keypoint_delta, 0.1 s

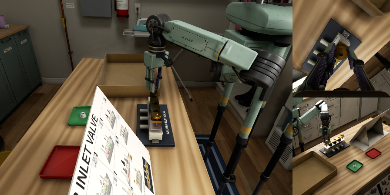R 48 371 706, 0 100 0, 79 0 61, 27. Base. Camera 1383, 2 52 85, 100 -4 0

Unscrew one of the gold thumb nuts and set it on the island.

R500492500504500503496500497
